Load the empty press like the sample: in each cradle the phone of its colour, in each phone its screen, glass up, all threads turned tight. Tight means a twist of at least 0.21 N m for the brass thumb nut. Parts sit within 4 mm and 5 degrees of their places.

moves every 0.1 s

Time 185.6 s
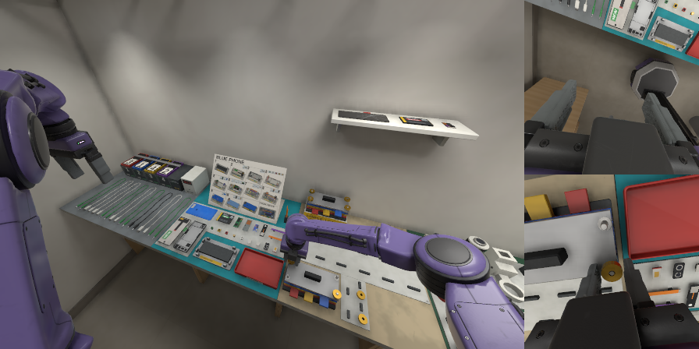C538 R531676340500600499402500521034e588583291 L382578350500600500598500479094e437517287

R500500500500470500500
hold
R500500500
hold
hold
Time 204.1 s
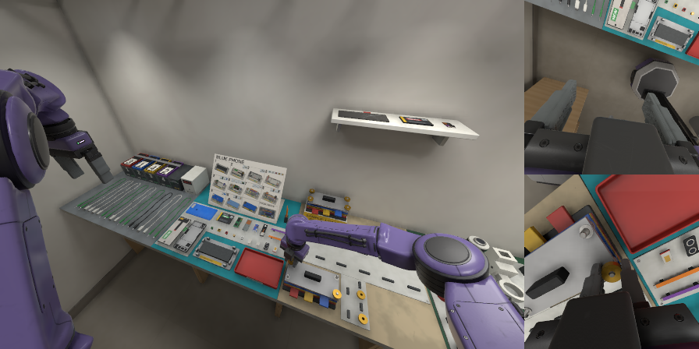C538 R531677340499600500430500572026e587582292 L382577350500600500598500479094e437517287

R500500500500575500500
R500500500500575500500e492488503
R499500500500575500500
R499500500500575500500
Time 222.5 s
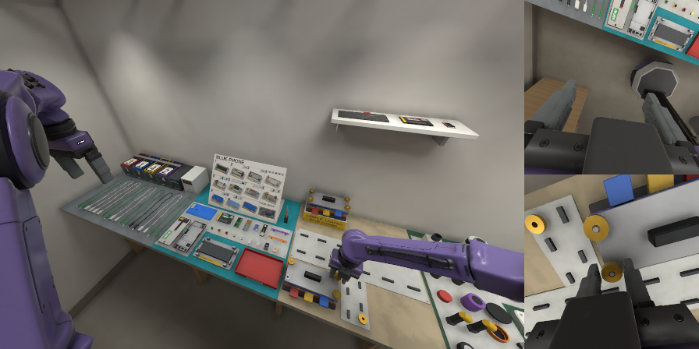C538 R572676325500600500406500534034e614570274 L382578350500600500598500479094e437517287

R500500500500424500500e508514494
R500500500500428501500
R501500500500447500500
hold
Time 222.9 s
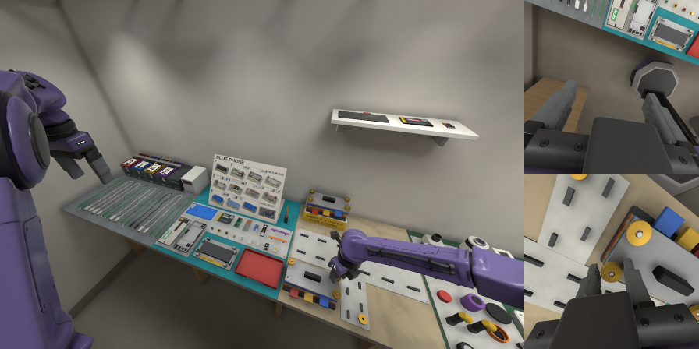C538 R572676325500600499410500457034e616574272 L382578350500600500598500479094e437517287

hold
hold
hold
hold
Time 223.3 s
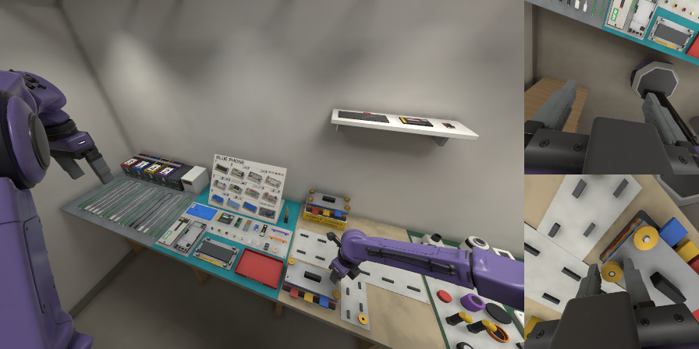C538 R572676325500600499414500449034e617574272 L382578350500600500598500479094e437517287

R500500500500523501483
R500500500500547501500e497493502
R500500500500567500500
R500500500500574500500e494488504
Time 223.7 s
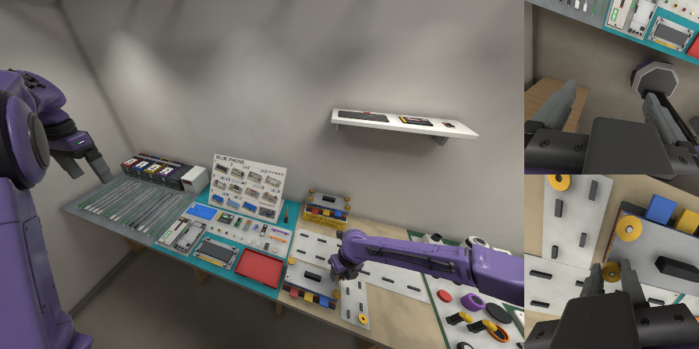C538 R572676325500600500400500496026e616572273 L382577350500600500598500479094e437517287

R500500500500576500500
R500500500500576500500e493489505
R500500500500576500500
R500500500500576500500
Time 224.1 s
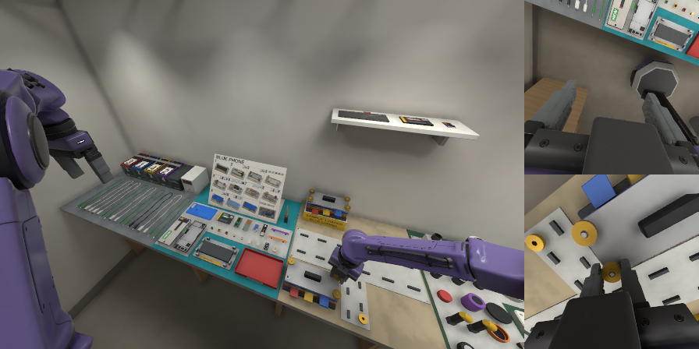C538 R572676325499600500423499564026e613568275 L382577350500600500598500479094e437517287

R500500500500576500500e488484507
R500500500500576500500
R500500500500576500500e487485507
R500500500500576500500
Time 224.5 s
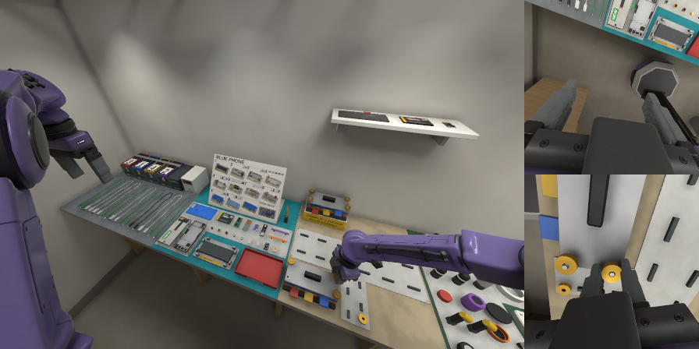C538 R572676325500600501508499600026e609563277 L382578350500600500598500479094e437517287

R500500500500576500500
R500500500500576500500e480483509
R500500499500577500500
R500500499500577500500
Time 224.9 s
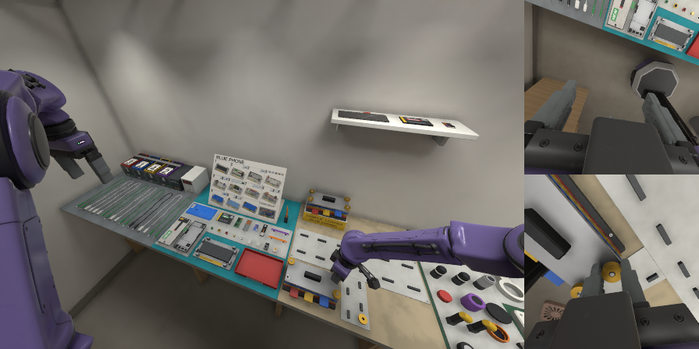C538 R572676325500600501574499567026e603557280 L382578350500600500598500479094e437517287

R500500499500576500500
R500500499500576500500e472485509
R500500499500576500500
R500500499500576500500
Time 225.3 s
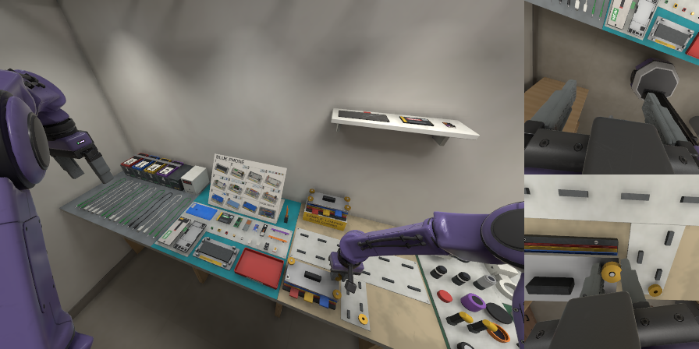C538 R572676325501600500598499478026e593551283 L382577350500600500598500479094e437517287

R500500499500576500500
R500500499500576500500
R500500499500576500500e472492506
R500500499500576500500
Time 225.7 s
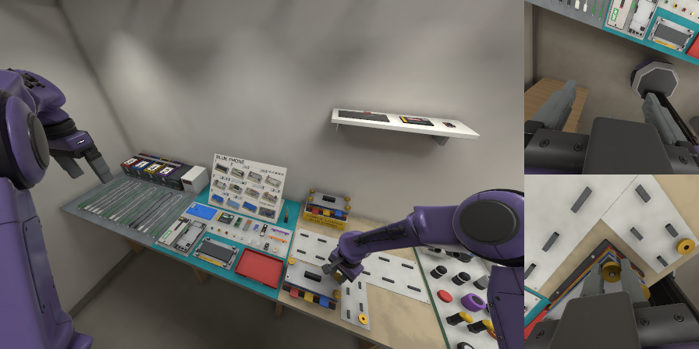C538 R572676325501600500547499412026e583548286 L382577350500600500598500479094e437517287

R499500499500576500500
R499500499500576500500
R499500499500576500500
R499500500500576500500
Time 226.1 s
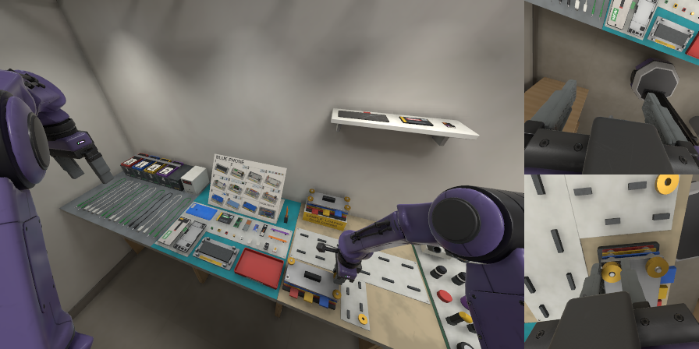C538 R572676325500600499464499407026e574547287 L382578350500600500598500479094e437517287

R499500500500576500500e477500503
R499500500500576500500
R500500500500575500500
R500500500500571500510
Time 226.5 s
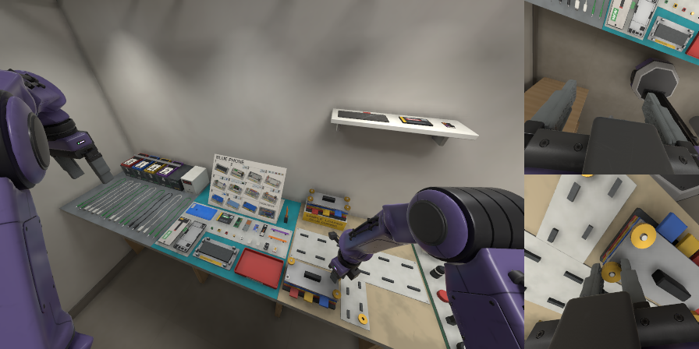C538 R572676325500600499406499465029e566547288 L382578350500600500598500479094e437517287

R500500500500552500508
R500500500500526500500
R500500500500488500500
R500500500500456500500
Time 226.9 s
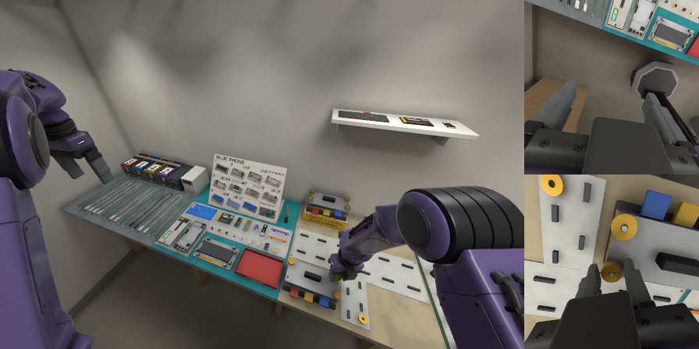C538 R572676325500600500401499488034e562547288 L382578350500600500598500479094e437517287

R500500500500435500500
R500500500500427500500e526499498
R500500500500425500500
R500500500500424500500
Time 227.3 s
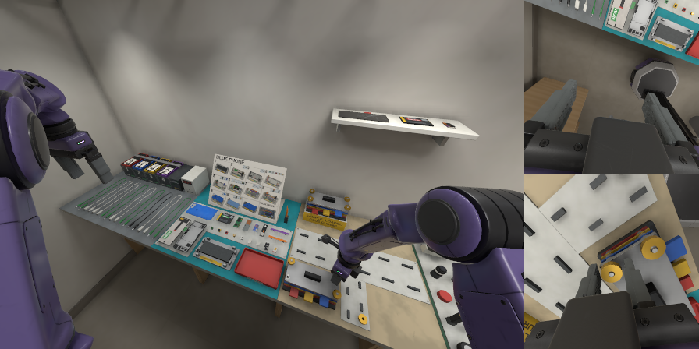C538 R572677325500600499432499427034e569547288 L382578350500600500598500479094e437517287

R500500500500424500500
R501500500500424500500
R500500500500424500500e530503495
R500500500500424501500
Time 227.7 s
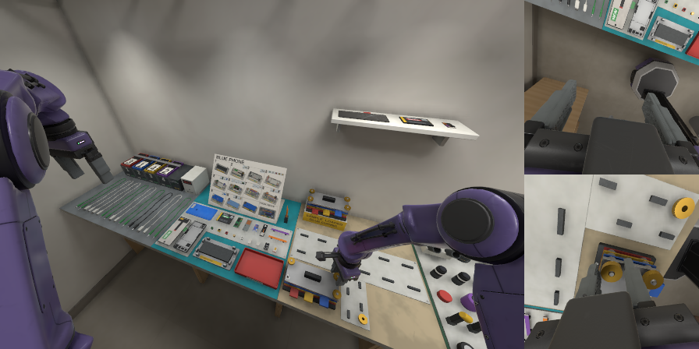C538 R572677325501600499521499402034e577547287 L382578350500600500598500479094e437517287

R500500500500425501500
R501500500500425500500
R501500500500425500500
R500500500500424500500e531511492
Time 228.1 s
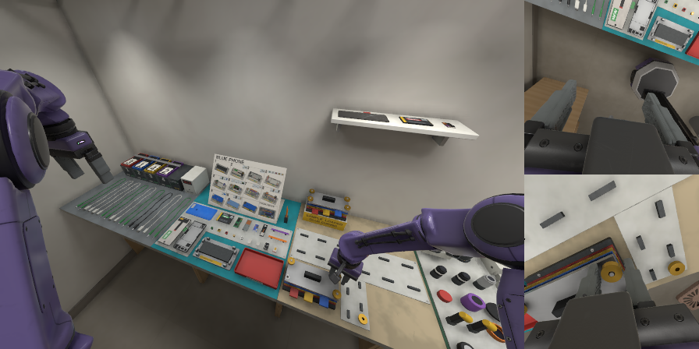C538 R572677325500600500582499442034e587550285 L382578350500600500598500479094e437517287

R500499500500424500500
R500500500500424500500
R501500500500424500500e531517490
R500500500500424500500
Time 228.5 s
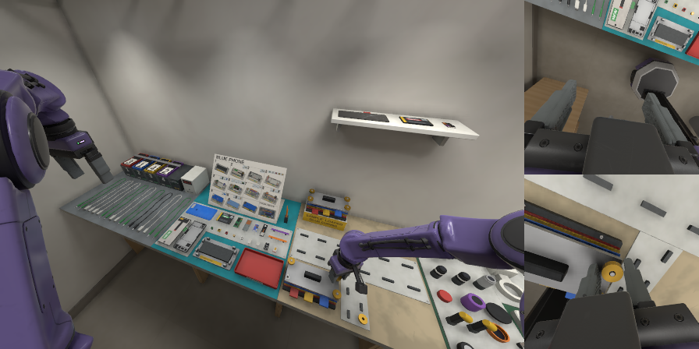C538 R572677325500600500594500534034e597554282 L382578350500600500598500479094e437517287

R500500500500425500500
R500500500501425500500e526519489
R500500500500425500500
R500500500500424500500
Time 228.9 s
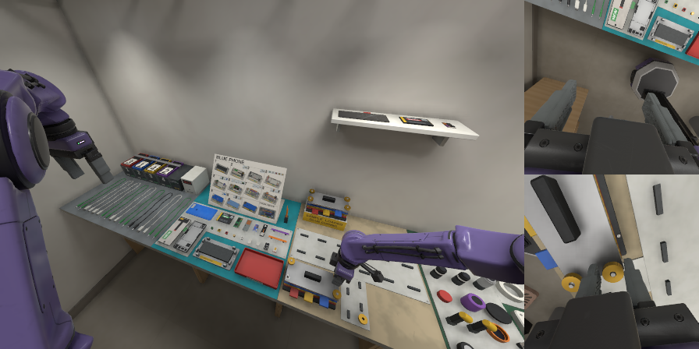C538 R572677325500600500537500593034e606560279 L382578350500600500598500479094e437517287

R501500501500424500500e518519491
R500500500500424500500
R500500500500424500500
R500499500500424500500e513516492
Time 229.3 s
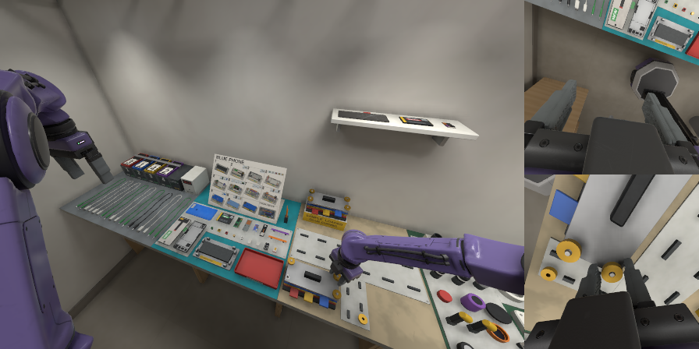C538 R572677325500600500454500589034e611566276 L382578350500600500598500479094e437517287

R500500500500424500500
R500500500500424501500
R501500500500424501500e509513493
R500500499500424500500
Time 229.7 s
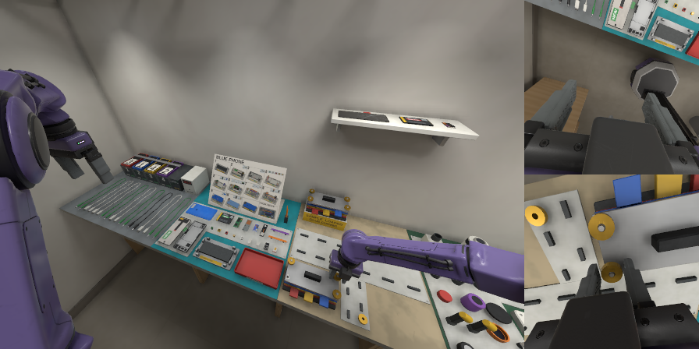C538 R572676325499600500403500524034e614570274 L382577350500600500598500479094e437517287

R500500500500424500500e508515494
R499500500500428500500
R501500500500447500500
hold
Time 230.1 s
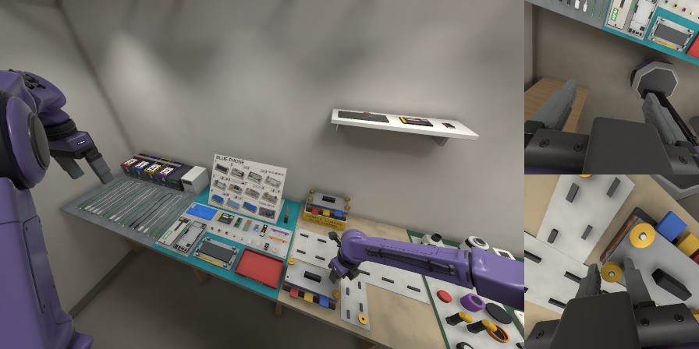C538 R572677325500600499410500457034e616574272 L382578350500600500598500479094e437517287

hold
hold
hold
hold
R500500500500524500483
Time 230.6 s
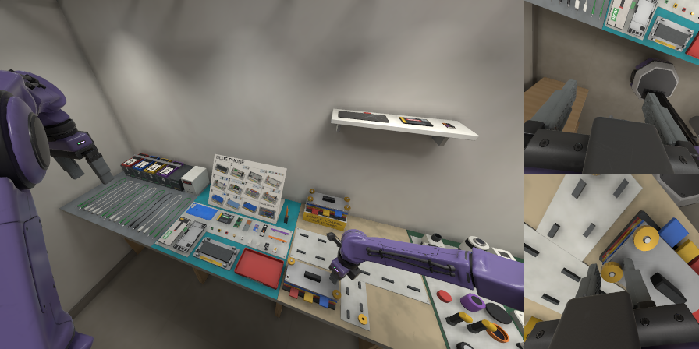C538 R572677325500600499414500448034e617575272 L382578350500600500598500479094e437517287

R500500500500547500500e497493502
R500500500500567500500
R500500500500573500500e495491504
R500500500500575500500
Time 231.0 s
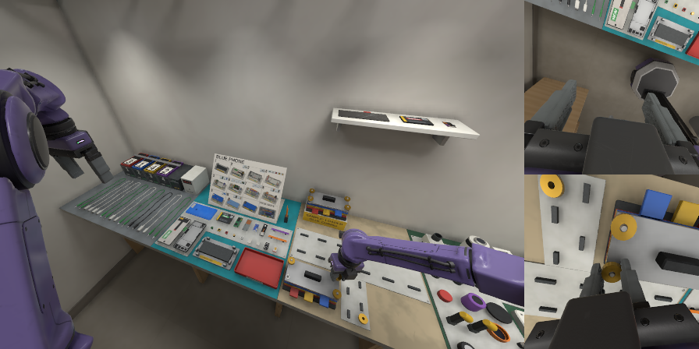C538 R572676325500600500400500506026e615571273 L382577350500600500598500479094e437517287

R500500500500576500500
R500500500500576500500e491486506
R500500500500577500500
R500500500500576500500e490486506
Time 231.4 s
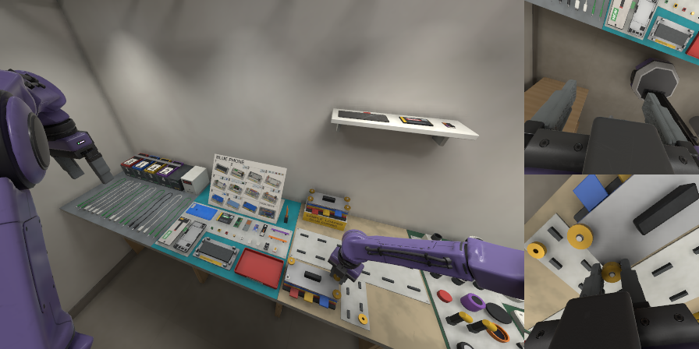C538 R572676325499600500439500579026e613567275 L382578350500600500598500479094e437517287

R500500500500576500500
R500500500500576500500e486485508
R500500500500577500500
R500500500500577500500
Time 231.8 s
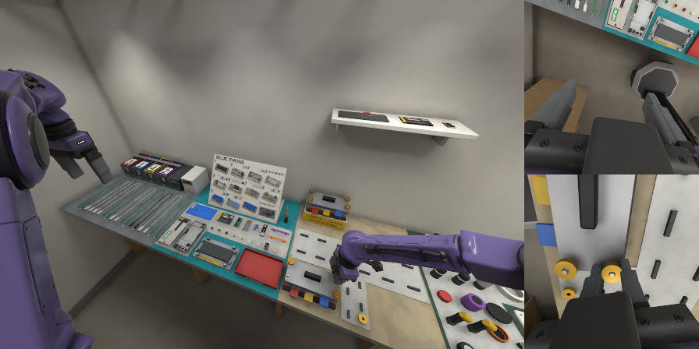C538 R572677325500600501519500598026e608562278 L382578350500600500598500479094e437517287

R500500500500576500500e480482509
R500500499500576500500
R500500499499576500500
R500500499499576500500e474484510
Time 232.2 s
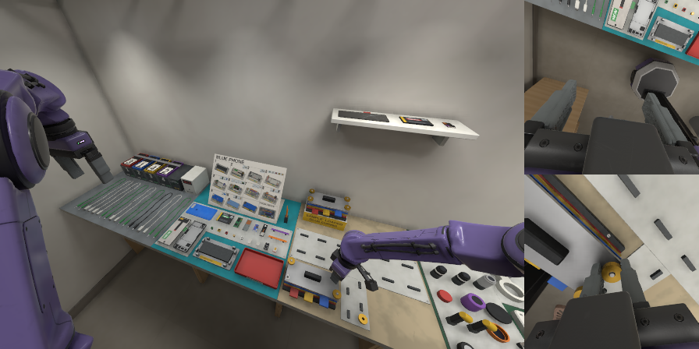C538 R572677325500600501587500550026e601556281 L382578350500600500598500479094e437517287

R500500499499576500500
R500500499500576500500
R500500499500576500500e470487509
R500500499500576500500
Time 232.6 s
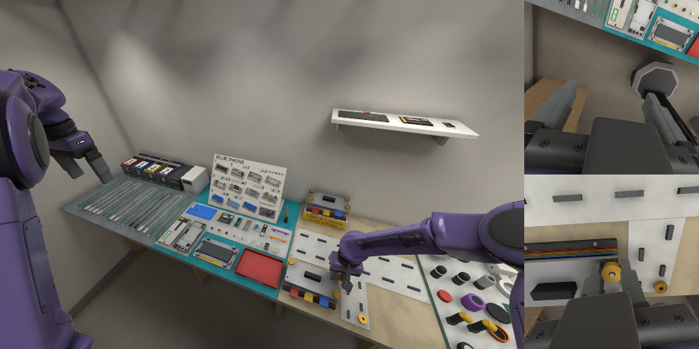C538 R572677325500600500595500468026e591551284 L382578350500600500598500479094e437517287

R500500499499576500500
R500500499499576500500
R500500499499576500500e470493506
R500500499500576499500
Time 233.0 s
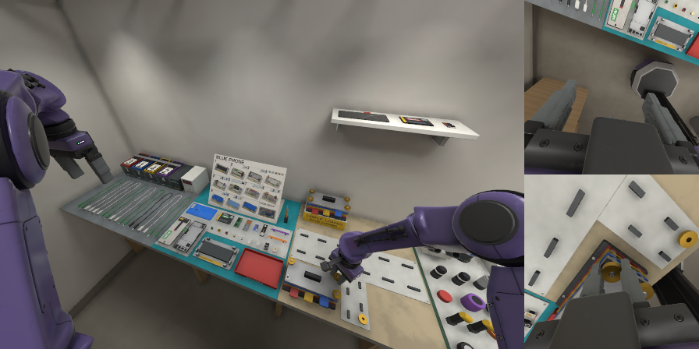C538 R572677325500600500538500407026e582548286 L382578350500600500598500479094e437517287

R500500499500576499500e472496505
R499500499499576499500
R499500500499576500500
R499500500500576500500
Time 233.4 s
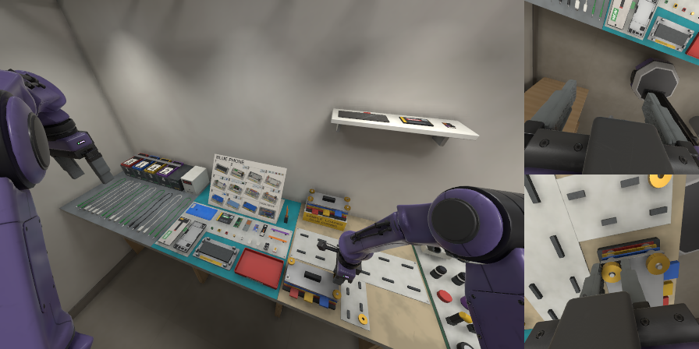C538 R572677325500600500455500411026e573547287 L382578350500600500598500479094e437517287

R499500500500576500500
R500500500500575500500
R500500500500571500510
R500500500500552500508
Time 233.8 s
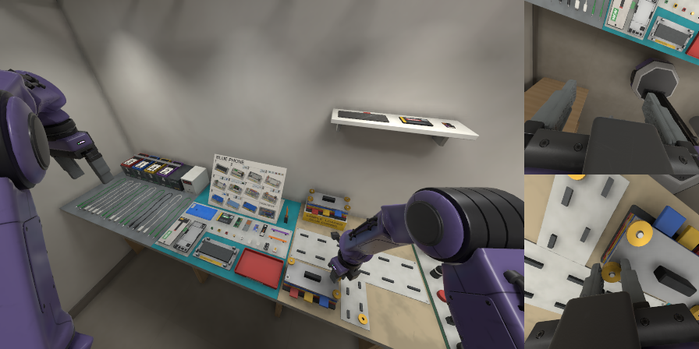C538 R572677325499600500403499474036e565547288 L382578350500600500598500479094e437517287

R500500500
R500500500500511500500
R500500500500499500500
R500500500500476500500
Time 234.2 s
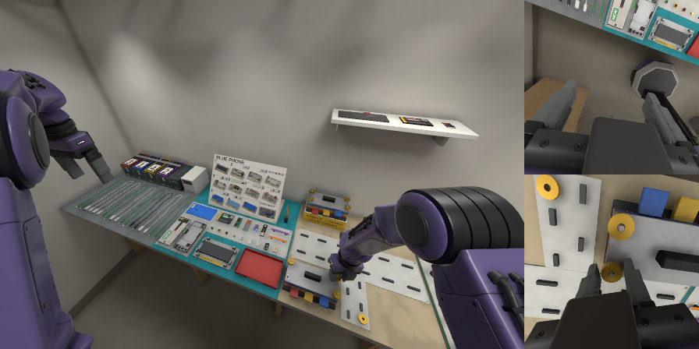C538 R572677325499600500400499499034e562547288 L382578350500600500598500479094e437517287

R500500500500452500500
R500500500500434500500
R500500500500426500500
R501500500500423500500
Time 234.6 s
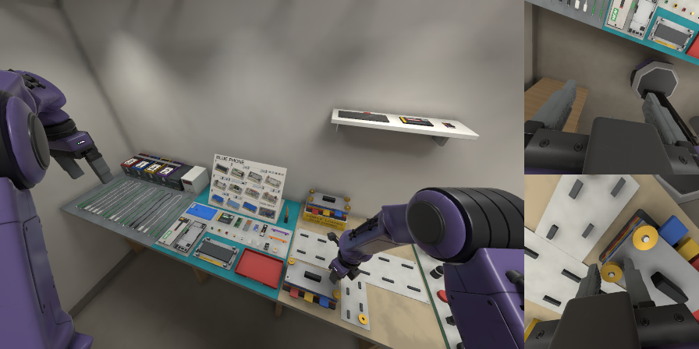C538 R572677325500600500413500451034e567547288 L382578350500600500598500479094e437517287

R500500500500423500500
R500500500500423500500
R500500500500423500500e527502496
R500500500500423500500
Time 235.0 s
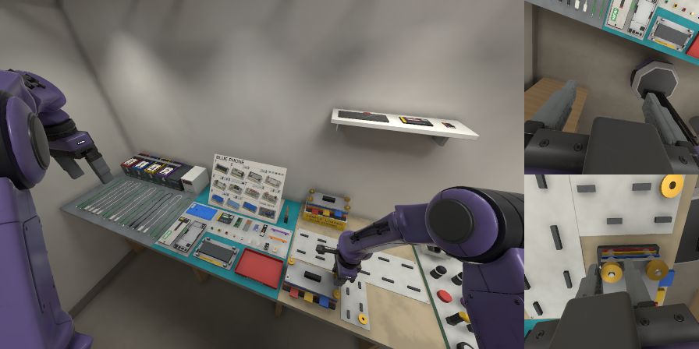C538 R572677325500600499492499400034e574547287 L382578350500600500598500479094e437517287

R501500500500423500500
R501500500500423500500
R500500500500422500500e532508494
R500500500500422500500
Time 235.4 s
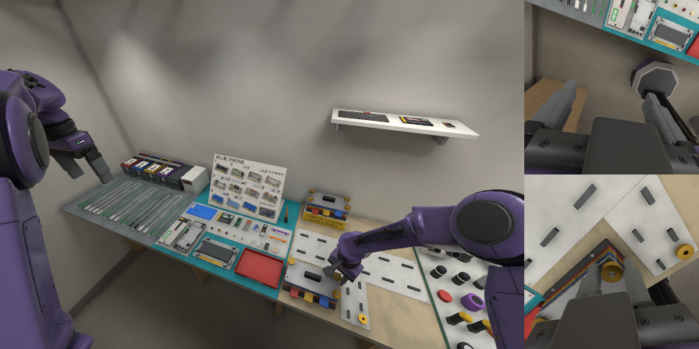C538 R572677325500600500563499422034e584549286 L382578350500600500598500479094e437517287

R500500500500423500500
R501499500500423500500
R500500500500423500500e533515490
R500500500500423500500
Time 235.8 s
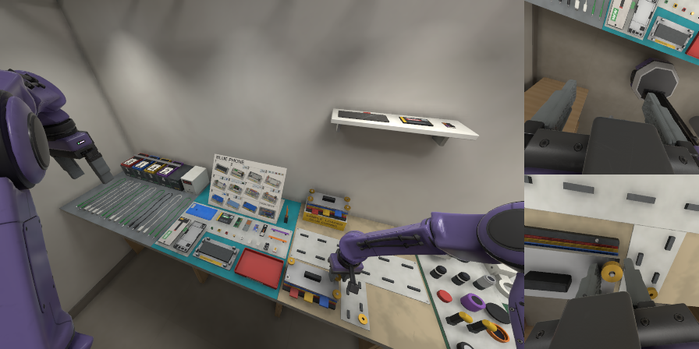C538 R572677325501600500600499509034e594553283 L382578350500600500598500479094e437517287

R500500500500423500500
R500500500500423500500e528519489
R500500500500423500500
R500500500500423500500
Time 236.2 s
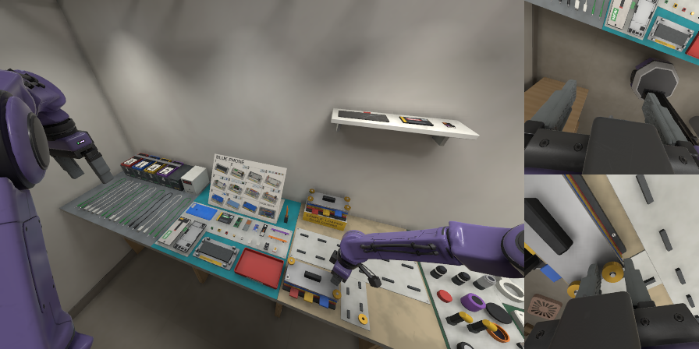C538 R572677325500600500566500575034e604559280 L382578350500600500598500479094e437517287

R501500500500422500500e521518490
R500500500500422500500
R501500500500422501500
R500500500500423501500e515516491
